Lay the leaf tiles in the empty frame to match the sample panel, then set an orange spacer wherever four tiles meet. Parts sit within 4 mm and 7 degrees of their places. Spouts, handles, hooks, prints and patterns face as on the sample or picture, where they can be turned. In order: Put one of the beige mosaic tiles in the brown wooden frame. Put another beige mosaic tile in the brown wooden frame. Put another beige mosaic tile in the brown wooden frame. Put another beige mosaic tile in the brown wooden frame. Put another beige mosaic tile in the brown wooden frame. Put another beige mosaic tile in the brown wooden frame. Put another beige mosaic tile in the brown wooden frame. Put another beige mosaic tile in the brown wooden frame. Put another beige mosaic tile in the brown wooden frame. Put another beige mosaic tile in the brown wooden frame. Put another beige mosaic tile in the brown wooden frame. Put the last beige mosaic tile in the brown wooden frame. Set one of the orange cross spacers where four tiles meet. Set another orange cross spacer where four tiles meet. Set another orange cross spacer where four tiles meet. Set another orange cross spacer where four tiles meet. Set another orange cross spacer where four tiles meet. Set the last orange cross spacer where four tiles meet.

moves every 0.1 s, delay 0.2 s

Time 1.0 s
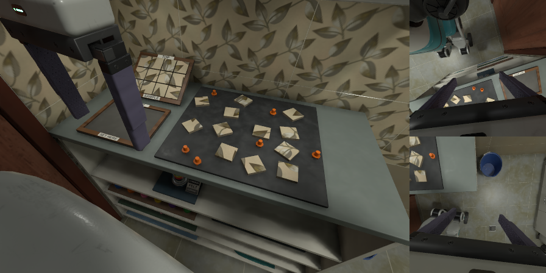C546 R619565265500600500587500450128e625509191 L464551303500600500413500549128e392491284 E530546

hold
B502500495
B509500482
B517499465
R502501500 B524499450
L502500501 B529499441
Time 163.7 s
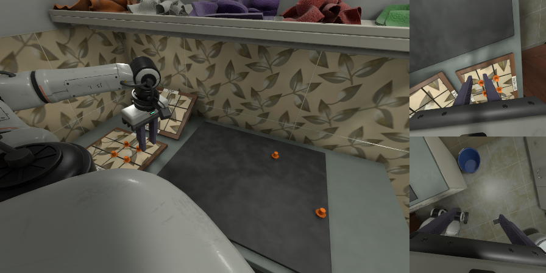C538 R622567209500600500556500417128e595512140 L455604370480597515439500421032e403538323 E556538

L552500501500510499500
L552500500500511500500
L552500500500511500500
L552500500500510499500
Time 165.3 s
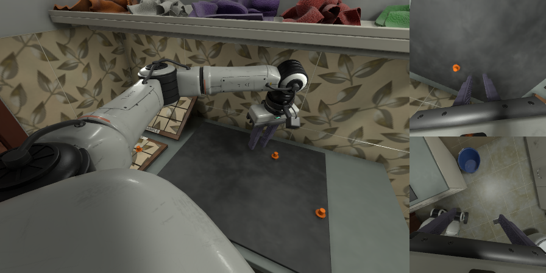C538 R622568209500600500556500417128e595513139 L549604371493597523403499474032e478543352 E556538

L519508501501504500500
L508505501
hold
L500500500500500499500
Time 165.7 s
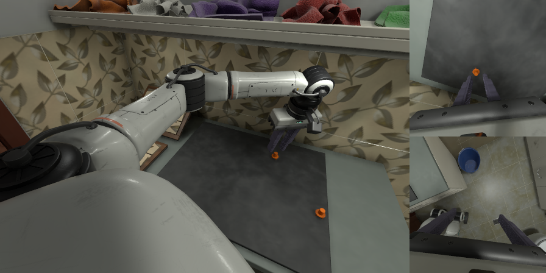C538 R622568209500600500556500417128e595513139 L564608371495597524401499484032e492544348 E556538

hold
L500501500
L499506500
L498510499
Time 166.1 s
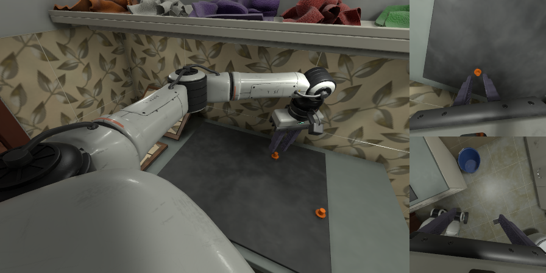C538 R622568209500600500556500417128e595513139 L565608371496597524401500485032e492544348 E556538

L499510499
L500508500500501500500
L500506500
L500503501500500500476
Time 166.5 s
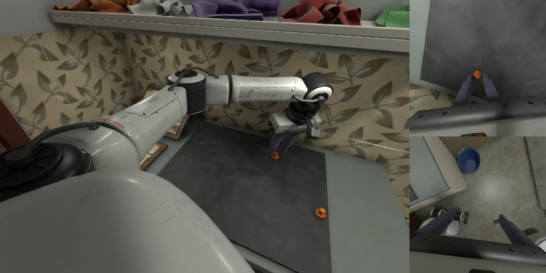C538 R622568208500600500556500417128e595513139 L564612370496597524401500485032e492546348 E556538

L500501501
L500501500
hold
hold
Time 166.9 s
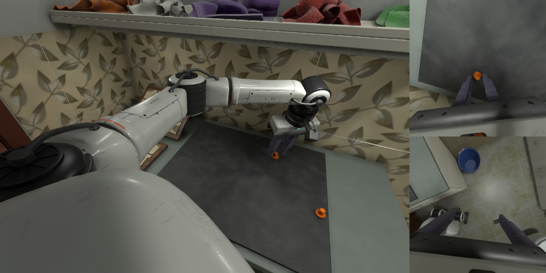C538 R622568208500600500556500417128e595513139 L564613371496597524401500485032e492546348 E556538

hold
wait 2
L500492500
L499485500
L494482501500499500500
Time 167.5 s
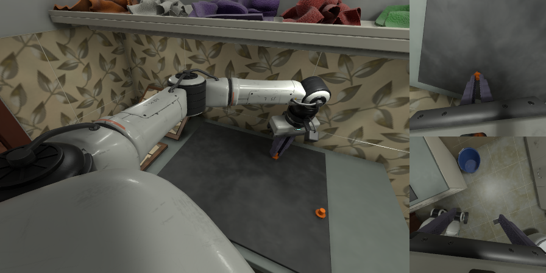C538 R622568208500600500556500417128e595513139 L564614370496597524401500485012e492546348 E556538

L486484502500497500500
L472488504500494500500
L459494505499492500500
L452498506499491500500
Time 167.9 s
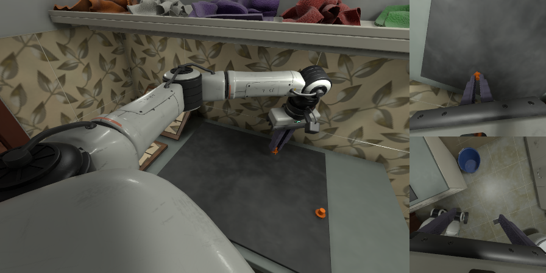C538 R622568209500600500556500417128e595513140 L561606371496597524401500483012e489544349 E556538

L450500507500491501500
L450500507500491501500
L450500506499490501500
L449500506499490501500
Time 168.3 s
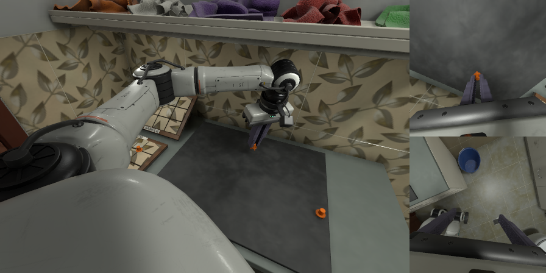C538 R622568208500600500556500417128e595513139 L541605374494597524404501471012e470543353 E556538

L449500507500490501500
L450500507500490500500
L450500507500490500500
L450500507499491501500
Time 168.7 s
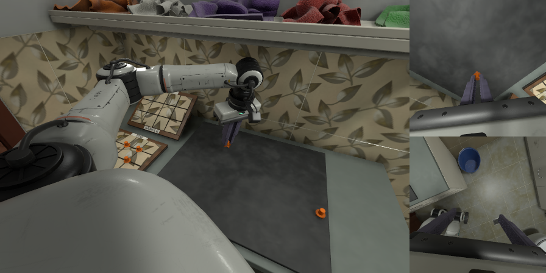C538 R622568208500600500556500417128e595513139 L518605376490597522410500457012e451543352 E556538

L450500507499491501500
L449500507500490500500
L449500506500490500500
L450500506500490501500
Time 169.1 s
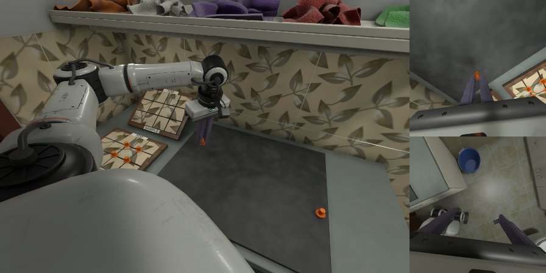C538 R622568208500600500556500417128e595513139 L496605379487597520417500444012e432541346 E556538

L450500507500490501500
L450500507500491500500e470498478
L450500507500491500500e473500477
L450500507500490500500e476499477
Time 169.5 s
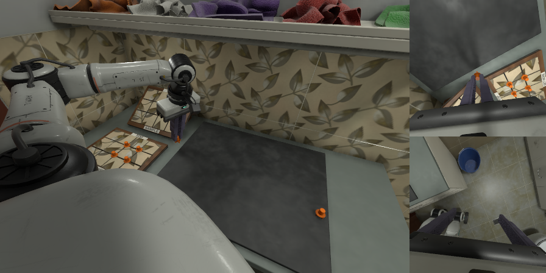C538 R622568208500600500556500417128e595513139 L473605382484597518427500432012e417538337 E556538

L450500506500490501500e479498478
L450500506500490501500
L450500507500491500500
L449501507500491500500
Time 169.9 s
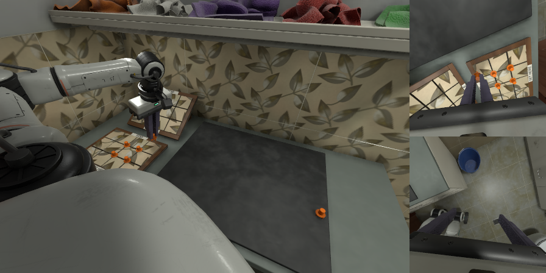C538 R622568209500600500556500417128e595513139 L450605385482597515438500422012e405538326 E556538

L450502506500490501500
L452504506500490501500e490501485
L457507506501492501500e493503489
L469509505501495500500
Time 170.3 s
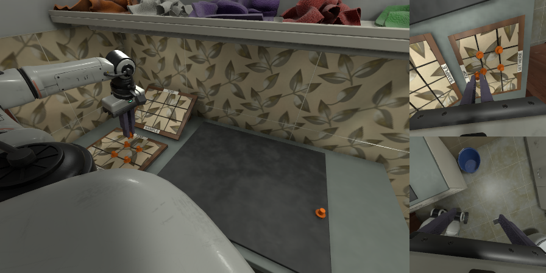C538 R622568209500600500556500417128e595513139 L428605388480597512450500413012e399536318 E556538

L481509502500496501500
L492505501
hold
L500500500
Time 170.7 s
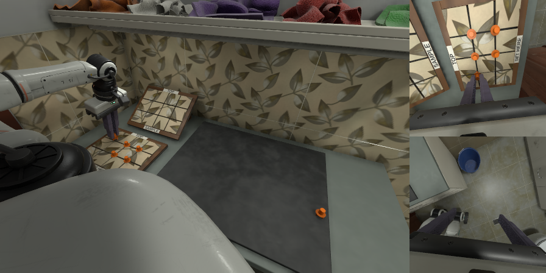C538 R622567209500600500556500417128e595513140 L413609389478597510459500409012e397537315 E556538

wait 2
L501502500500501499500
L501504501
L500504501
L500503500
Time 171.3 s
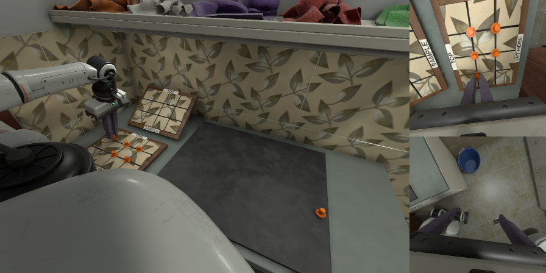C538 R622567208500600500556500417128e595512139 L413609389478597510459500409012e397537315 E556538

L500503500
hold
L501501500
L501501499
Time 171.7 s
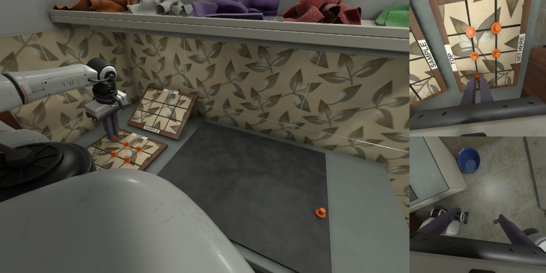C538 R622567209500600500556500417128e595513140 L413611390479597510458500409012e397537315 E556538

hold
L500501500
L499501501
L498501501
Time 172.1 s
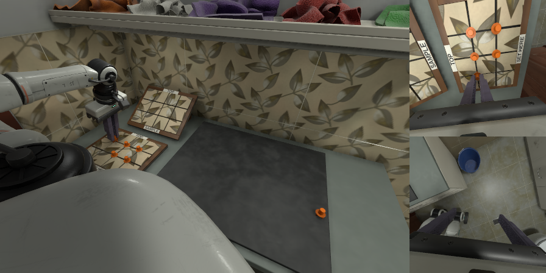C538 R622567209500600500556500417128e595512140 L413611390478597510458500409012e397537315 E556538

L499501500
L500501500
hold
hold
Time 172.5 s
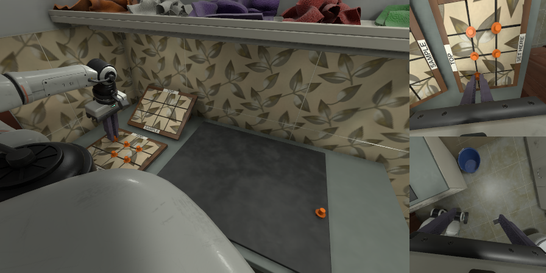C538 R622567209500600500556500417128e595513140 L413611390479597510458500409012e397537315 E556538

L500503500
hold
L500504500
hold
hold
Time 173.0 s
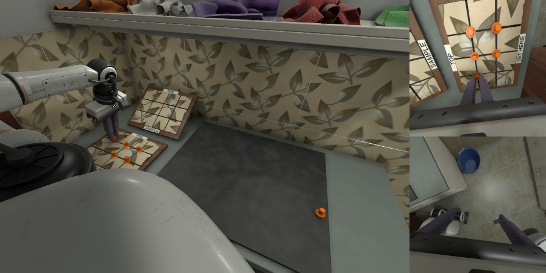C538 R622568209500600500556500417128e595513140 L413611390478597510458500409012e397537315 E556538

L500502500
L500501500
L501501499
L502501499
L501501500
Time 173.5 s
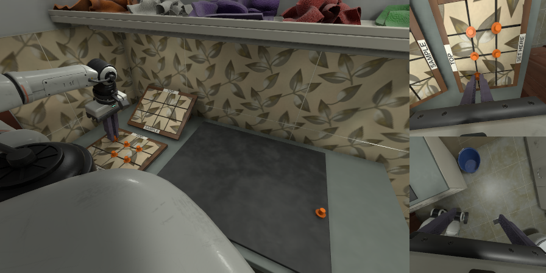C538 R622567208500600500556500417128e595512140 L413611390478597510458500409012e397537315 E556538

L501501501
L500501502
L499501502
L498501501
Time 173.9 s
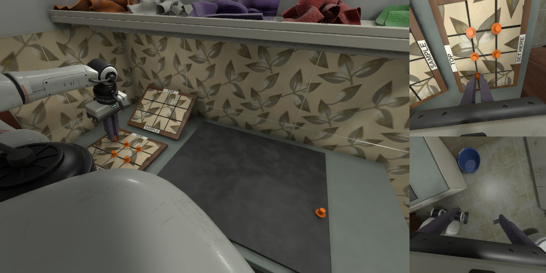C538 R622567209500600500556500417128e595513140 L413611390478597510458500409012e397537315 E556538

L498501500
L499501499
L500500498
hold
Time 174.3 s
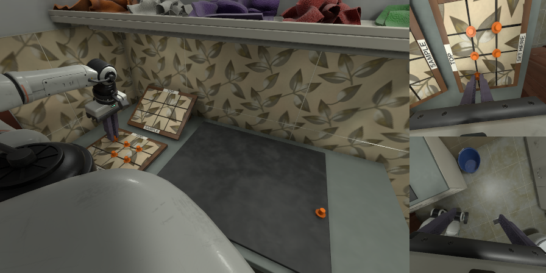C538 R622567208500600500556500417128e595512139 L413611390479597510458500409012e397537315 E556538

L501500499
hold
L502500500
L501500501
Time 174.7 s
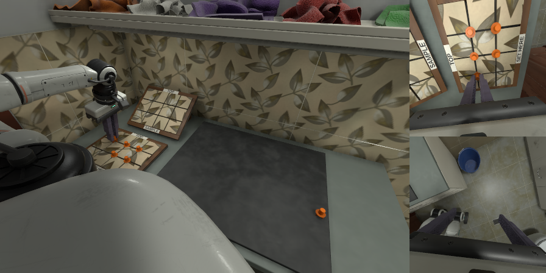C538 R622567208500600500556500417128e595512140 L413611389478597510458500409012e397536314 E556538

L500500501
hold
L499501500
L499502500
L500502500
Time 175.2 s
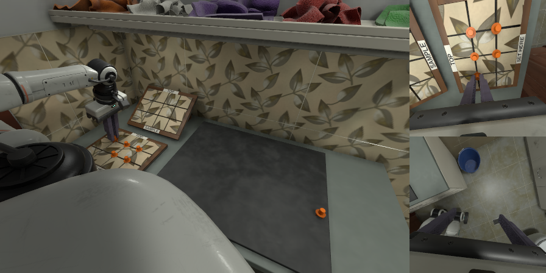C538 R622567208500600500556500417128e595512140 L413611390479597510458500409012e397536315 E556538

hold
L500501500
hold
hold
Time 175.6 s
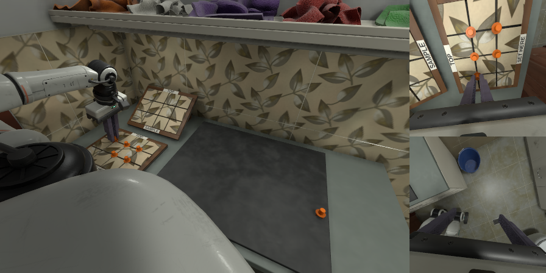C538 R622567208500600500556500417128e595512140 L413612390479597510458500409012e397536315 E556538

L500501500
L500503500500501500520
L500502500
hold
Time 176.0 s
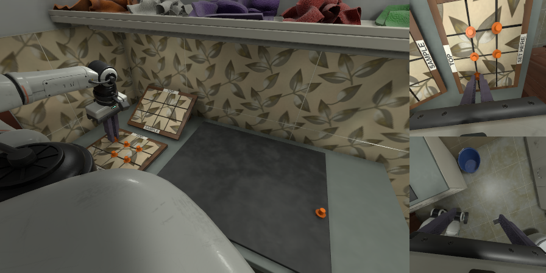C538 R622567209500600500556500417128e595512140 L413613390479597510458500409012e397536315 E556538

L500499500
hold
hold
hold
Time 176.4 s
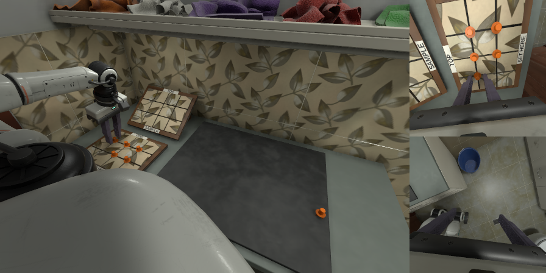C538 R622567208500600500556500417128e595512139 L413613390479597510458500409032e397536315 E556538

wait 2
L500492500e499504499
L501485500
L506483497500499500500
L513484493500498501500
L526489488500497501500
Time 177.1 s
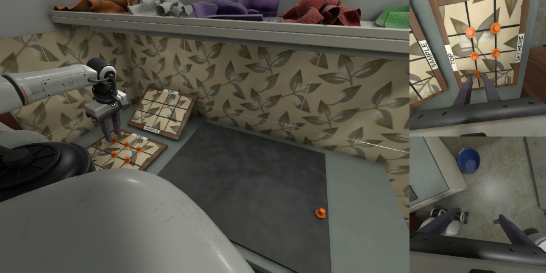C538 R622568209500600500556500417128e595513139 L413610390479597510458500409032e397538314 E556538

L538494483500496500500
L544498480500495500500e507502511
L547500479500495500500e509504514
L548500479500495499500e511502516
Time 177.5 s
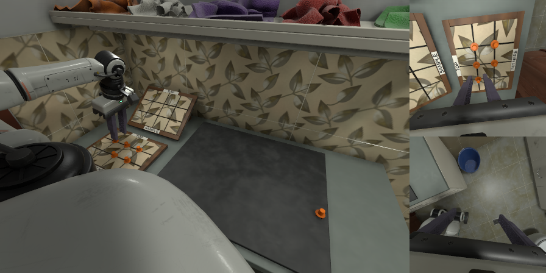C538 R622568208500600500556500417128e595513139 L424605384478597510462500408032e398536316 E556538

L548500478499495499500e513503519
L547500478499495500500
L547500479500495500500
L547501478499495499500
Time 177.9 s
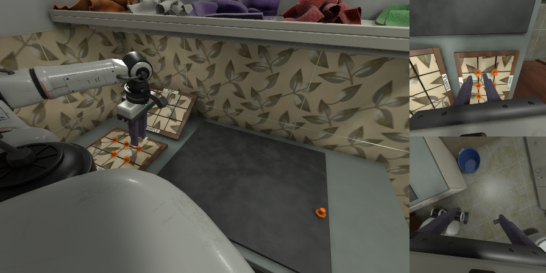C538 R622567209500600500556500417128e595512140 L446604375477597508469500405032e402538323 E556538

L548500478499495499500
L547500478500494500500
L548501478500494500500
L548500478500495499500
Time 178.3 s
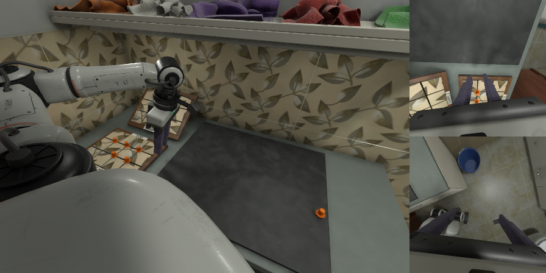C538 R622568208500600500556500417128e595513139 L467604365476597506476500403032e413539334 E556538

L547500478499495499500
L547500478499495500500
L548500479500495500500
L547500479500495499500
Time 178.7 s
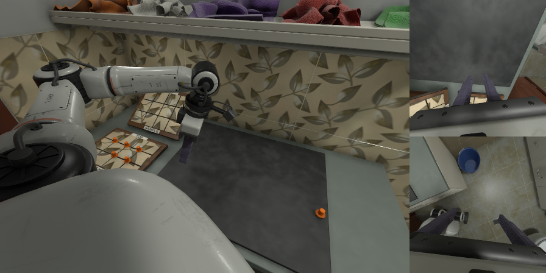C538 R622568208500600500556500417128e595513140 L488604355476597504484500401032e430541345 E556538

L547501478500495499500e548501511
L548501478500495499500e548499508
L548500478500495499500
L547500478500495500500
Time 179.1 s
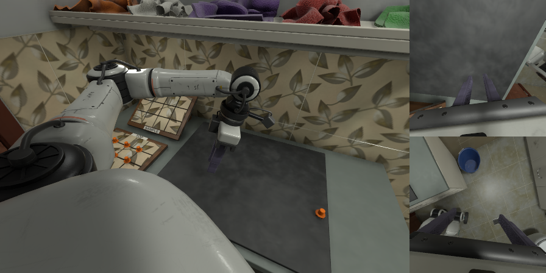C538 R622568208500600500556500417128e595513139 L509605346475597502492500400032e452543352 E556538

L547500478500495500500e550494497
L548500478500495499500e548490494
L548499479500495499500e546494490
Re500500500 L547500478500495499500e546492486
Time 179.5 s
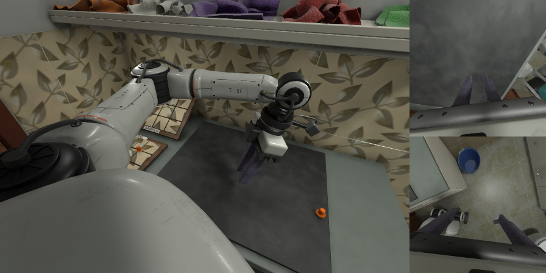C538 R622567208500600500556500417128e595512139 L531604336475597500500500400032e475541353 E556538

L547500478500495499500e544491483
L548501479500495499500
L547502479500495499500
L545505479500495499500
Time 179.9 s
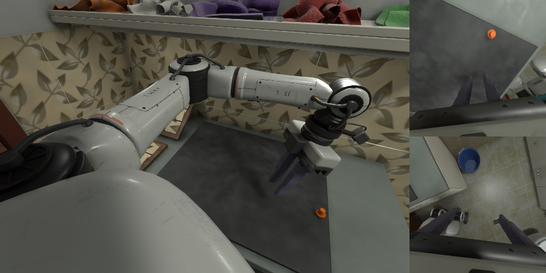C538 R622568208500600500556500417128e595512140 L552604326475597498508500400032e496538346 E556538

L541507481500496499500
L530509487500497499500
L518509493
L508505497
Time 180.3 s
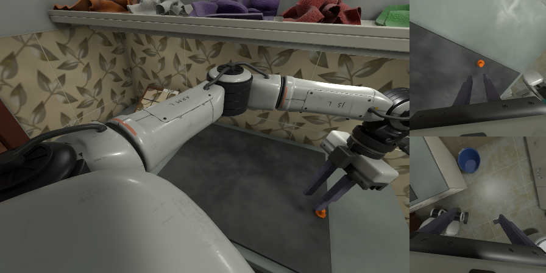C538 R622567209500600500556500417128e595512140 L572606317475597496516500401032e515539334 E556538

hold
hold
hold
hold
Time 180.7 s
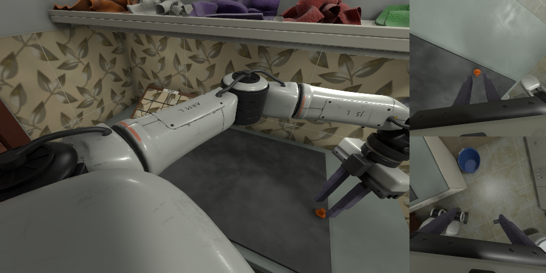C538 R622567209500600500556500417128e595512140 L577608315476597496517500401032e519540330 E556538

L500502500500497500500
L500503500500494500500
L499503500500493500500
L499503500500493500500
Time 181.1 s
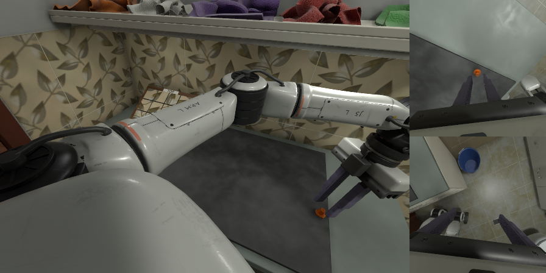C538 R622567209500600500556500417128e595512140 L577608315476597495519500402032e519540331 E556538

L500505499
L500508500
L500508500
L500507500
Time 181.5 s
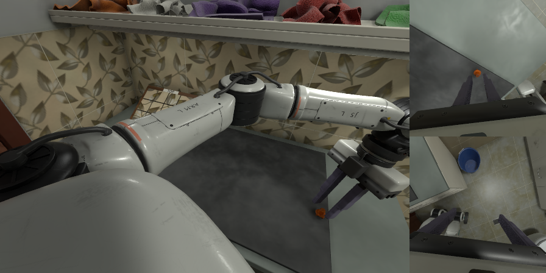C538 R622567208500600500556500417128e595512139 L577610315477597493528500404032e519541331 E556538

L500504500
L500502500500499500476
L500501500
L500501500500500500500
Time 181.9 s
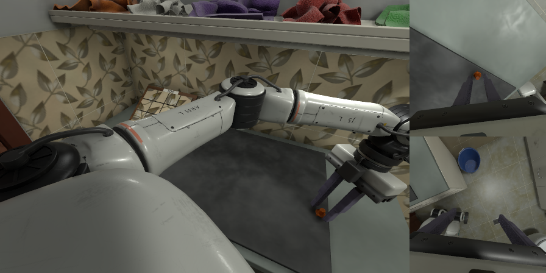C538 R622567208500600500556500417128e595512139 L577613315477597493527500404032e519543331 E556538

hold
hold
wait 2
L500493500
L499485500
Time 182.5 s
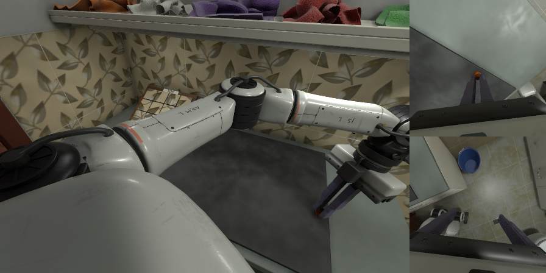C538 R622567209500600500556500417128e595512140 L577613315477597493528500404012e519543331 E556538

L494482502500501500500
L486483506500502500500
L473483511500503500500
L460484514500504501500
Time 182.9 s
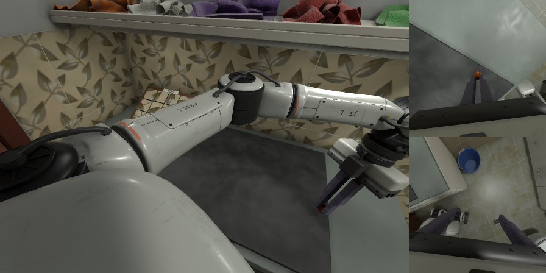C538 R622567209500600500556500417128e595512140 L576608315477597493527500404012e517540332 E556538

L454490516500505501500
L451497518499506501500
L450500519499506501500
L449500518500505501500
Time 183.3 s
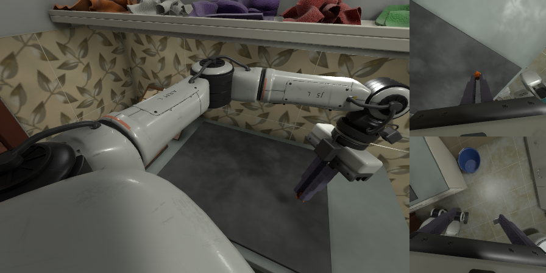C538 R622567209500600500556500417128e595512140 L560602321477597496521501402012e503537343 E556538

L449500518500505501500
L450501519500506501500
L450501519499506501500
L450500518499506501500e451498503
